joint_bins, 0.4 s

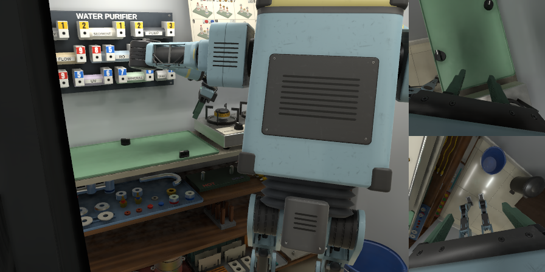R joints 111 30 -72 133 -79 103 -76, 310 -97 1053, 0 0 -100, 0 -100 0, 110. L joints 103 81 -95 129 -110 103 -24, 325 449 917, -13 40 -91, 95 30 0, 51. Torso joints 445. Base. Camera -962 34 1287, 91 27 -33, 28 -96 1

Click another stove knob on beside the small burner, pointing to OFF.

128 128 128 128 128 128 128 255 111 185 125 124 90 77 33 118 128 128 128 128
